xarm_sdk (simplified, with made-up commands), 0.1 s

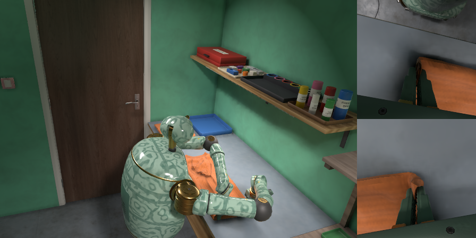R 549 -117 26, 1 8 -100, 2 -100 -8, 5. L 350 -103 27, 0 8 -100, 0 100 8, 4. Base. Camera -287 -1054 1107, 33 85 -42, 94 -34 5
right.set_servo_cartesian([549.1, -117.2, 26.0, -175.2, -0.5, 1.2])
right.set_gripper_position(38)
left.set_servo_cartesian([349.9, -103.4, 27.2, 175.3, 0.0, -179.9])
left.set_gripper_position(33)
base.move(0.0, 0.0, 0.0)

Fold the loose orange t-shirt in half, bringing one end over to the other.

right.set_servo_cartesian([549.4, -108.3, 49.4, -175.2, -0.5, 1.2])
right.set_gripper_position(46)
left.set_servo_cartesian([349.2, -94.6, 49.7, 175.2, 0.0, -179.9])
left.set_gripper_position(38)
base.move(-0.1, -0.1, 0.0)
